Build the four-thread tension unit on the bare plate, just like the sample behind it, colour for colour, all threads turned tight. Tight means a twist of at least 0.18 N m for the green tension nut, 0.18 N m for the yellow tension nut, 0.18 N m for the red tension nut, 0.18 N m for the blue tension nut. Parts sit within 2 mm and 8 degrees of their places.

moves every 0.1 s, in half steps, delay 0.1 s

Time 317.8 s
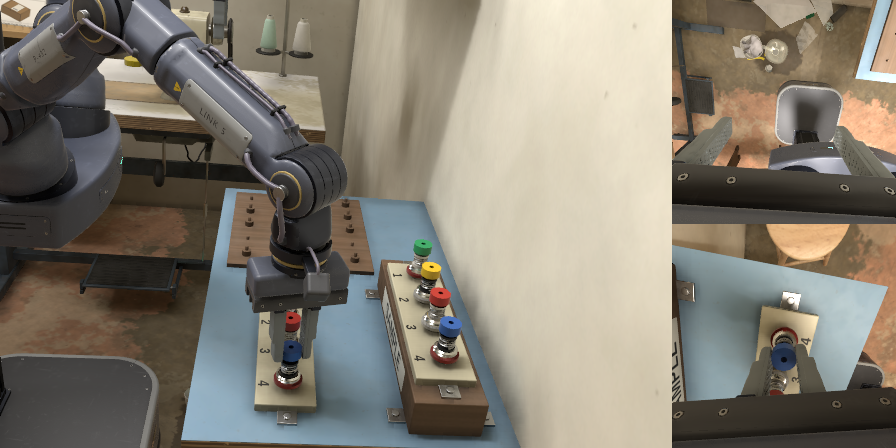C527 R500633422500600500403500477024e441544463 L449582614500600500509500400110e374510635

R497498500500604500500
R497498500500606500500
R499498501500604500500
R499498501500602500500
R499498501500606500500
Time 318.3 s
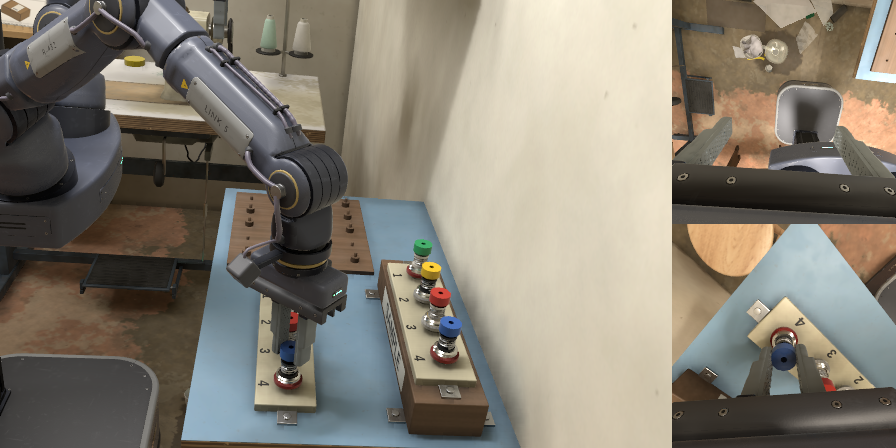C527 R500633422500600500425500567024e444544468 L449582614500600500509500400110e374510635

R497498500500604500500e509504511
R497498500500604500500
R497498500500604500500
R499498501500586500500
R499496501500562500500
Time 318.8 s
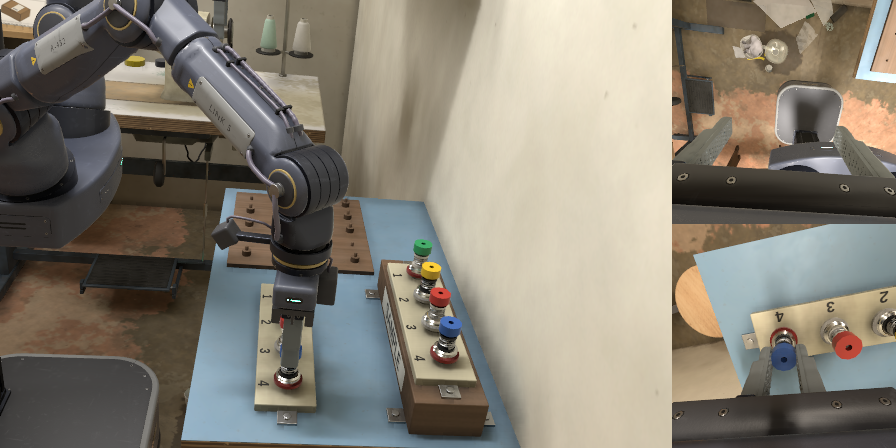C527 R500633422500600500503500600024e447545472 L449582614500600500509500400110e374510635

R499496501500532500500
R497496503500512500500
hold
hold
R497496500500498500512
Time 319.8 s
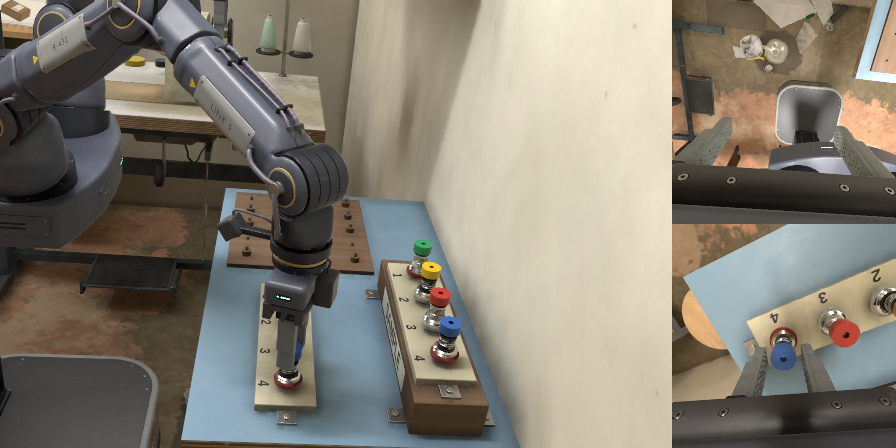C527 R501633422500600500524500597036e448545472 L449582614500600500509500400110e374510635

R499498499500396500500
R497500500500394500500
R499500501500390500500
R499498501500390500500
R499496501500394500500
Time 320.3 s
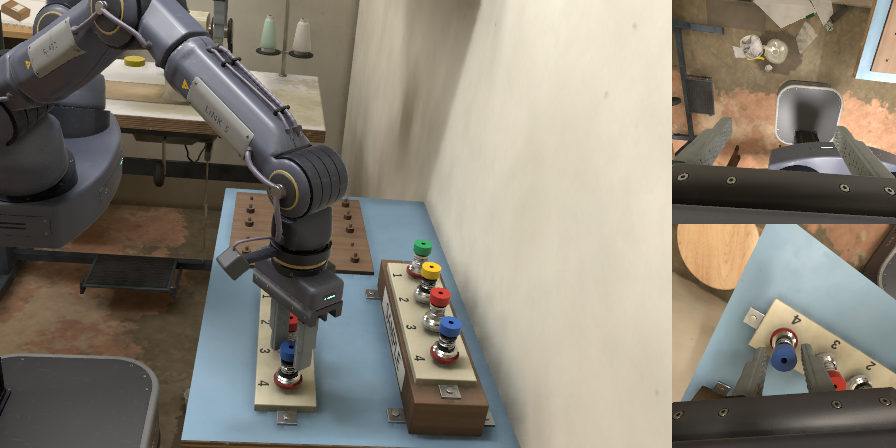C527 R500634422500600500435500576036e444544468 L449582614500600500509500400110e374510635

R497498503500392500500
R497498503500394500500
R497498500500392500500
R499498501500394500500
R499498501500392500500
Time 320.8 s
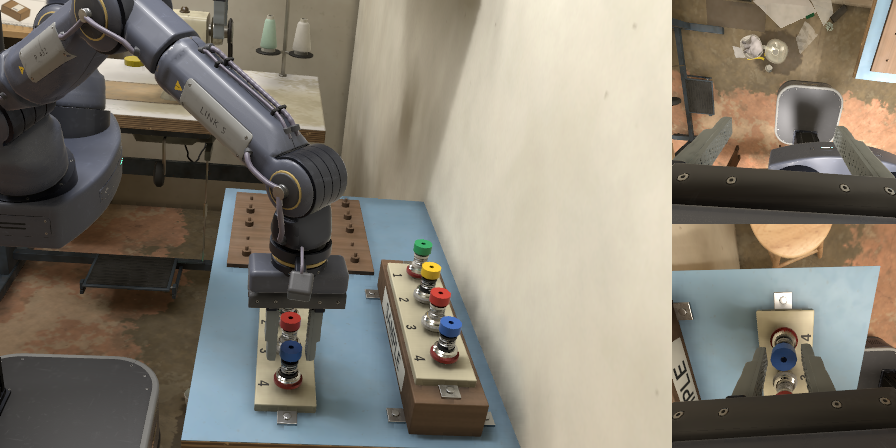C527 R500633422500600500403500477036e441544463 L449582614500600500509500400110e374510635

R499498501500392500500
R497496500500390500500
R497498500500392500500
R499498501500390500500
R499498501500392500500
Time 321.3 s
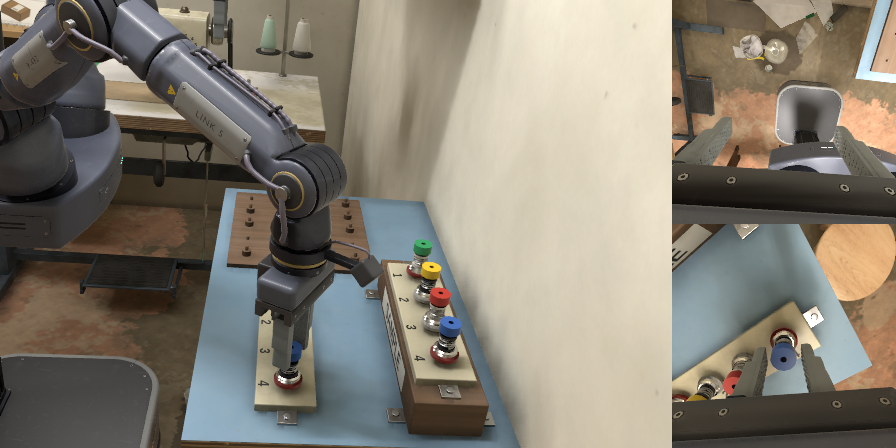C527 R500633422500600500468500405036e438544459 L449582614500600500509500400110e374510635

R497498503500392500500
R497498503500392500500
R499498501500392500500
R499498501500390500500
R497498500500392500500
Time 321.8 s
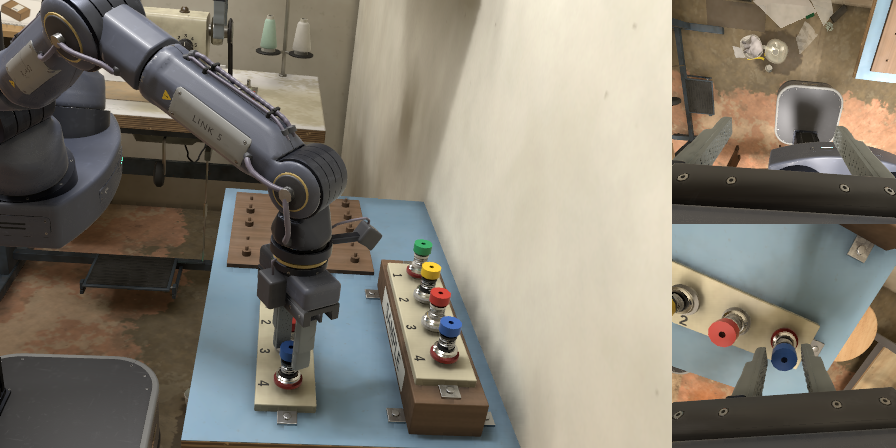C527 R500633422500600500554500416036e435546455 L449582614500600500509500400110e374510635

R499498501499392499500
R497498500499394499500
R499496501500392500500
R499498501500392500500
R497498503500392500500
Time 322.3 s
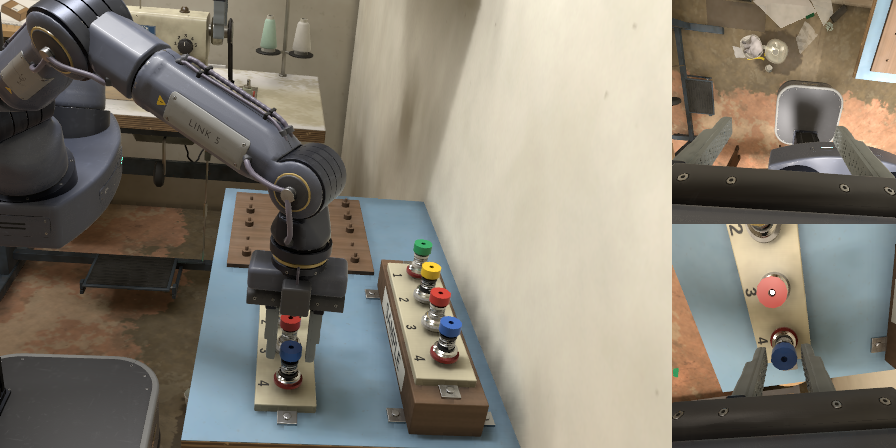C527 R500633422500600500600500509036e433547451 L449582614500600500509500400110e374510635

R496498502500394500500
R499498501500414500500
R499498501500436500500
R499498501500466500500
hold
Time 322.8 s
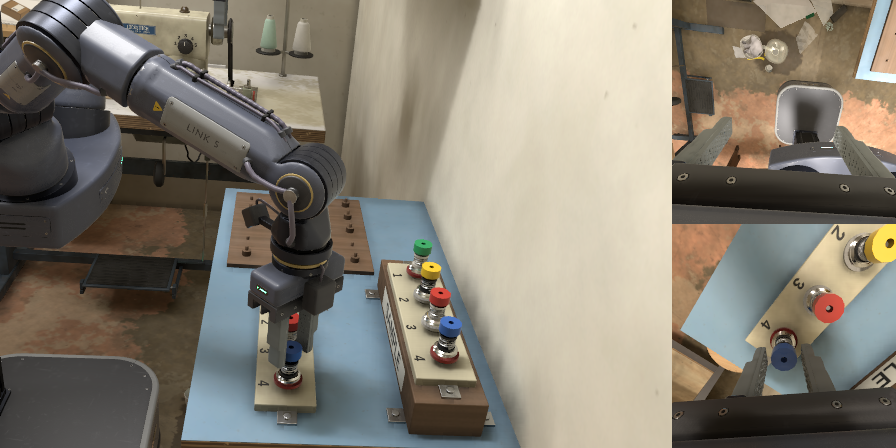C527 R500633422500600500565500576036e431549448 L449582614500600500509500400110e374510635

hold
R497498500500502500484
hold
R499498501500506500500
R497498503500516500500e497502497
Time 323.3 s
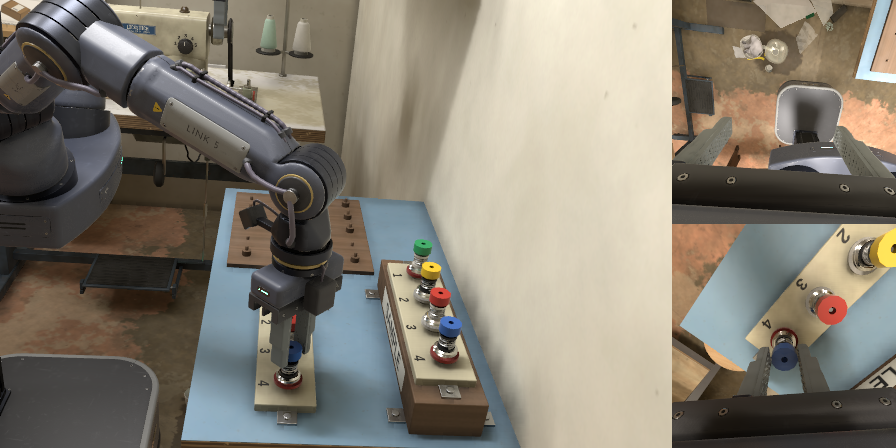C527 R500633422500600500564500577026e431549448 L449582614500600500509500400110e374510635

R499498501500538500500
R499498501500560500500
R499498501499584499500
R499498501499598499490
R499498501500604500500
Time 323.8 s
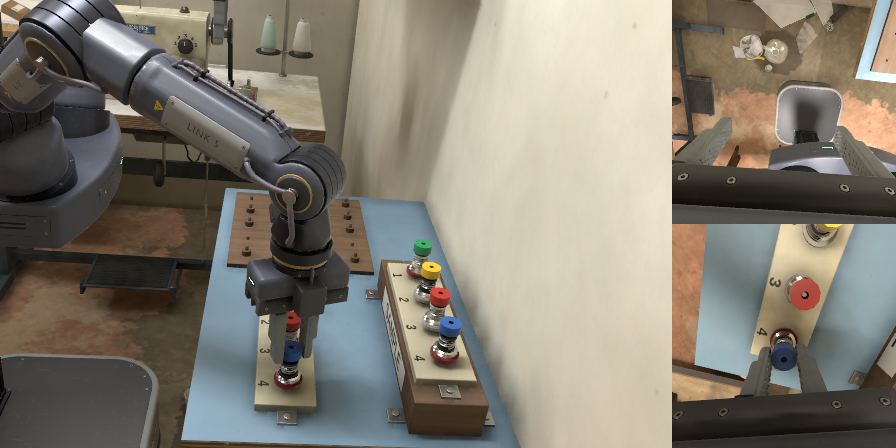C527 R500633422500600500594500535026e431549449 L449582614500600500509500400110e374510635

R499498501500608500500
R499498501500608500500
R499498501500606500500
R499498501500606500500
R499498501500606500500
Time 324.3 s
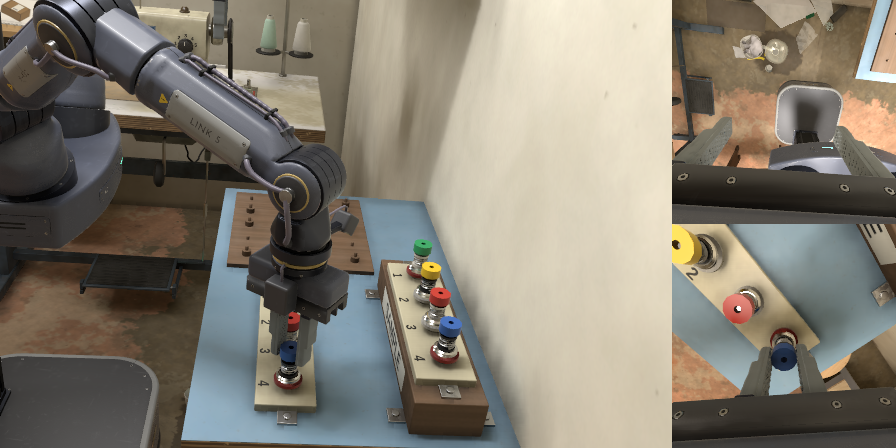C527 R500633422500600500580500441025e434547453 L449582614500600500509500400110e374510635

R499498501500606500500
R499498501500606500500
R499498501500606500500
R499498501500604500500
R499498501500606500500
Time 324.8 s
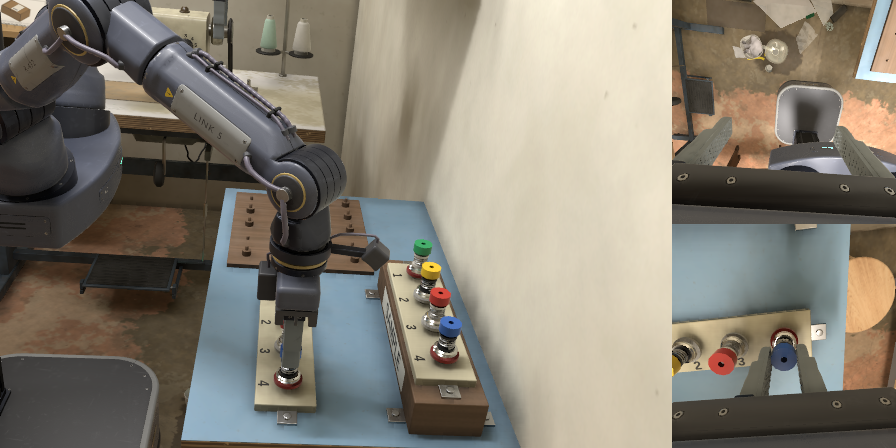C527 R500634422500600500505500400025e437545457 L449582614500600500509500400110e374510635

R499498501500606500500
R499498501500606500500
R499498501500606500500
R499498501500606500500
R499498501500604500500
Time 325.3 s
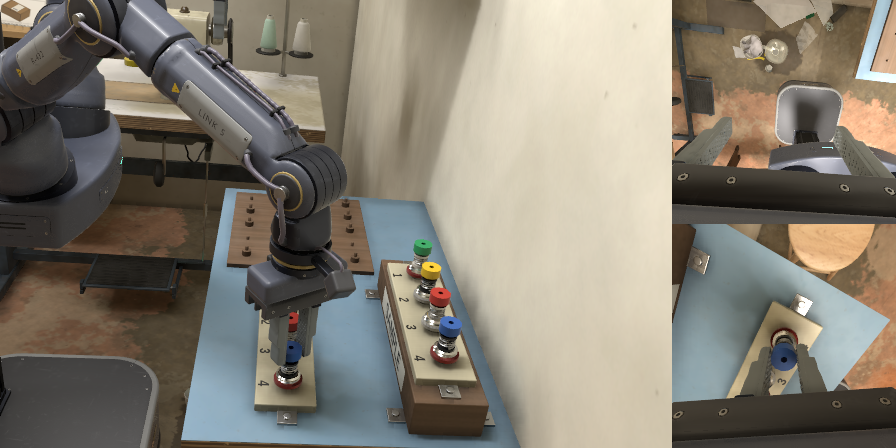C527 R500634422500600500414500448025e440544461 L449582614500600500509500400110e374510635

R499498501500606500500
R499498501500608500500
R499498501500606500500e509502511
R497498500500606500500
R497498500500606500500
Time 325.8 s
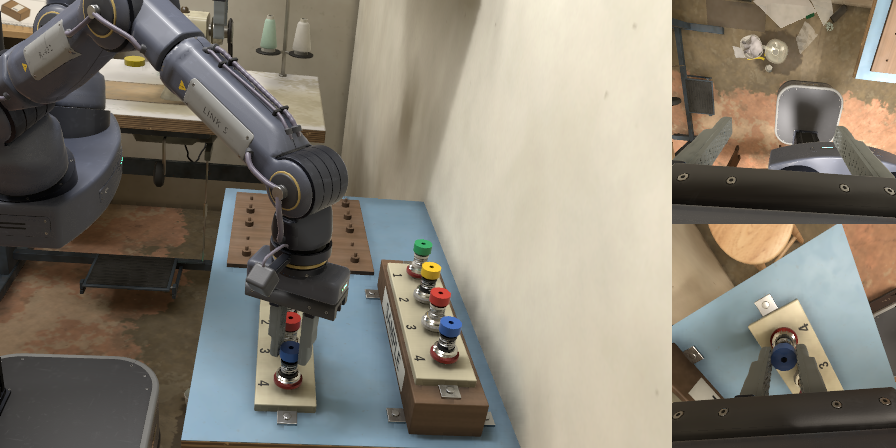C527 R500634422500600500409500542025e443544466 L449582614500600500509500400110e374510635

R497498500500608500500
R499498501500606500500
R499498501500606500500
R499498501500606500500
R499498501500602500500
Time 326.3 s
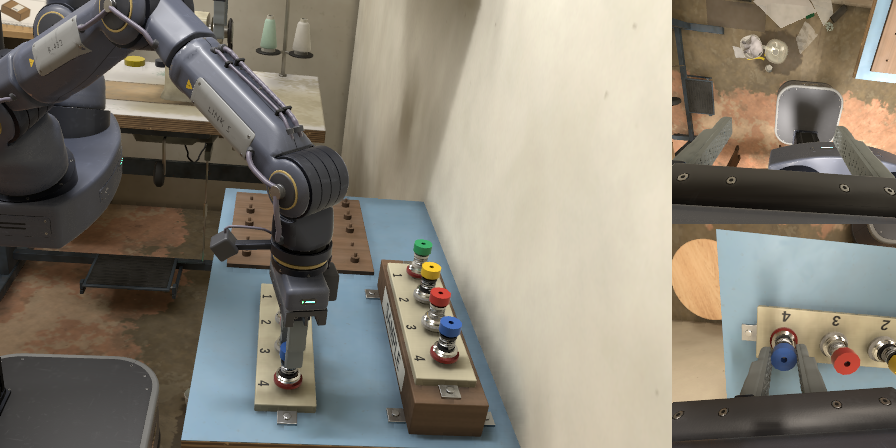C527 R500634422500600500486500599025e446544470 L449582614500600500509500400110e374510635

R499498501500584500500
R499498501500564500500
R499496501500534500500
hold
hold
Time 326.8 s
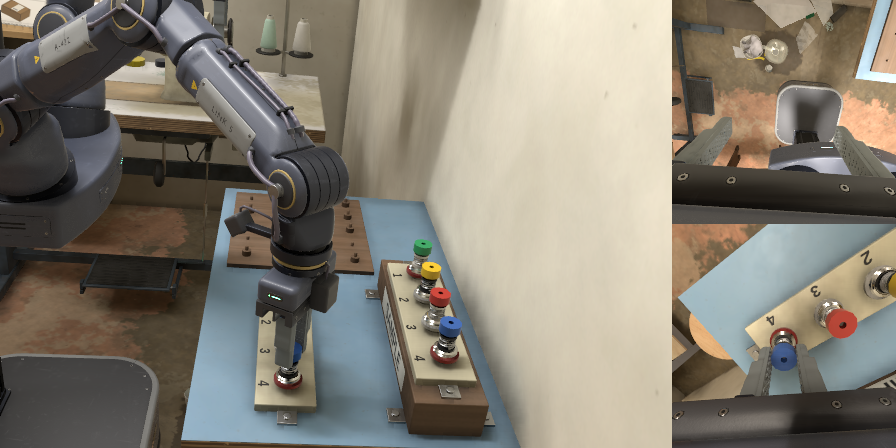C527 R500634422500600500542500591025e448546473 L449582614500600500509500400110e374510635

R497496500500498500510
R497496500500494500500
R499496501500476500500
R499496501500454500500
R496498502500426500500
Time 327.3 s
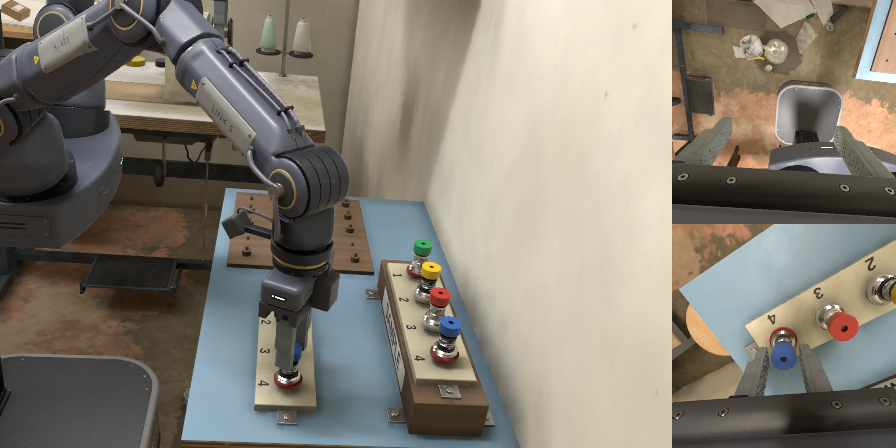C527 R501633422500600500531500595035e448545473 L449582614500600500509500400110e374510635

R496500502500402500500
R497498500500394500500
R497498500500392500500
R499498501500392500500
R499498501500390500500
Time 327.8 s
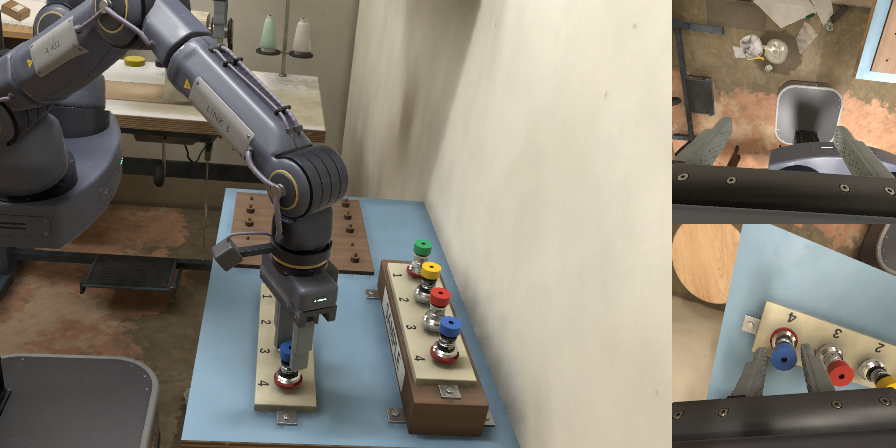C527 R500634422500600500444500583035e445544469 L449582614500600500509500400110e374510635

R499498501501394499500
R497498500500394500500
R497498503500394500500
R497498503500392500500
R499498501500392500500
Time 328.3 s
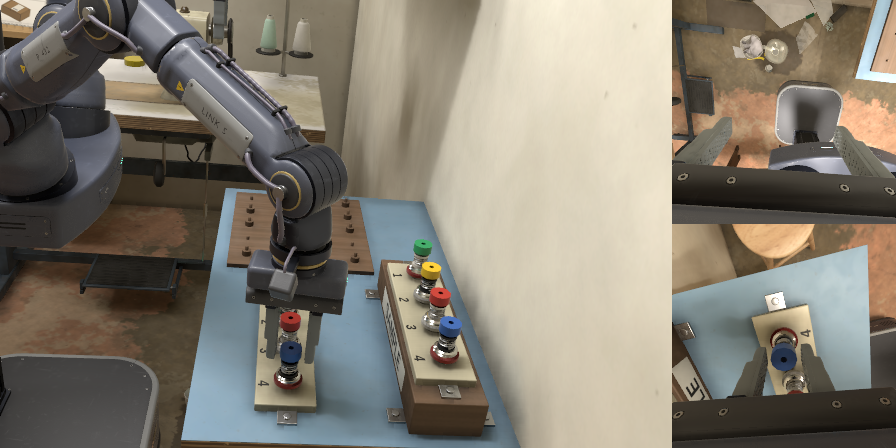C527 R500634422500600500400500497035e442544464 L449582614500600500509500400110e374510635

R499498501500392500500
R499498501500392500500
R497498500500392500500
R497496500500394500500
R499496501500392500500
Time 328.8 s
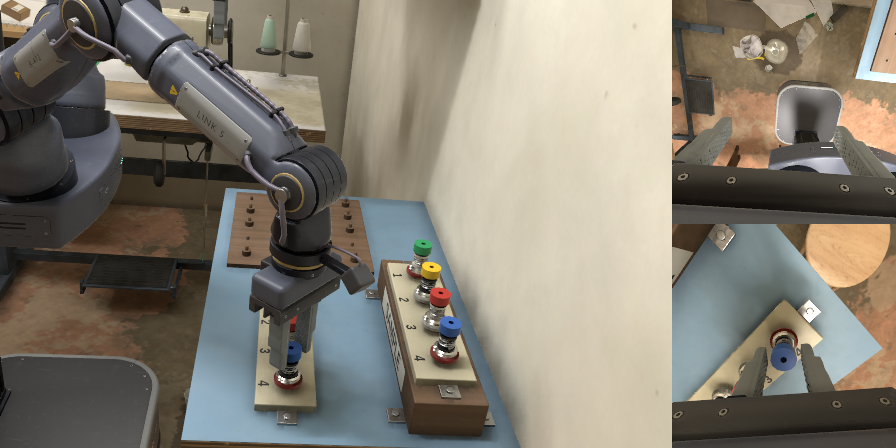C527 R500634422500600500449500414035e439544460 L449582614500600500509500400110e374510635

R499498501500392500500
R499500501500392500500
R499498501500392500500
R497498503500392500500
R496498502500390500500
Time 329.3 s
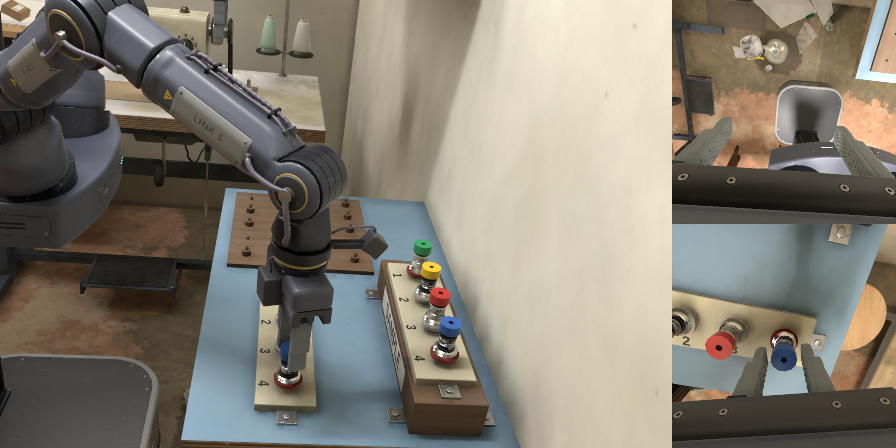C527 R501634422500600500545500411035e436545456 L449582614500600500509500400110e374510635

R497498500500392500500
R499498501500394500500
R499498501500390500500
R499498501500392500500
R499498501501392499500
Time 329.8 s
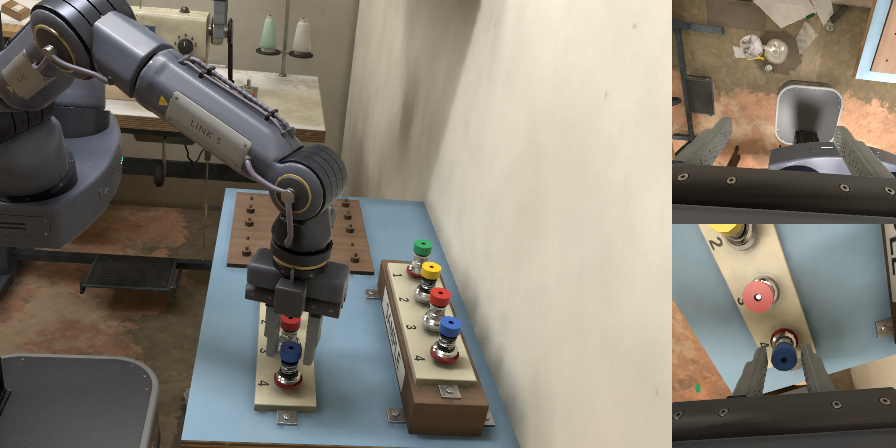C527 R500634422499600500599501490035e433547452 L449582614500600500509500400110e374510635

R499498501501392499500e485512481
R497496500499394499500
R499498501499414499500
R497498503500438500500
R497498503500466500500
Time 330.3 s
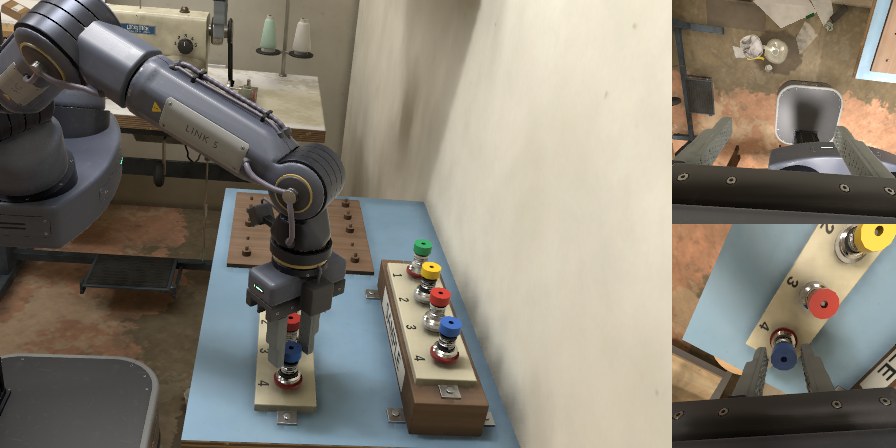C527 R500633422500600500574500567035e430549448 L449582614500600500509500400110e374510635

R499498501
hold
hold
R499498501500502500484
hold
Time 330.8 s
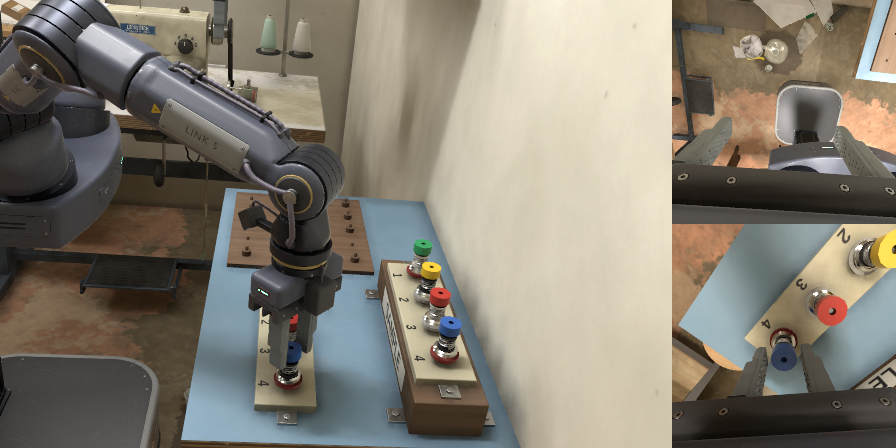C527 R500634422500600500563500577035e430550447 L449582614500600500509500400110e374510635

R497498503500506500500
R496496502500516500500
R497496503500538500500
R499498501500560500500
R499498501500584500493
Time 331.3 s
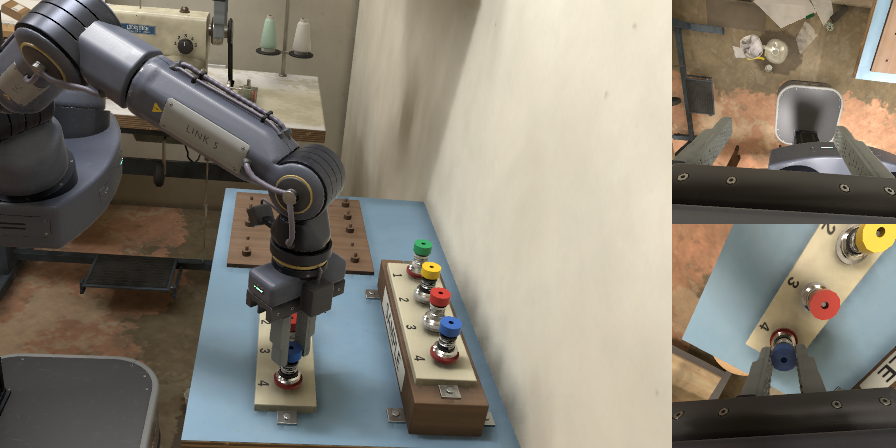C527 R500634422500600500574500568024e431549448 L449582614500600500509500400110e374510635

R499498501500598500504
R499498501500604500500
R499498501500606500500
R499498501500606500500
R499498501500608500500
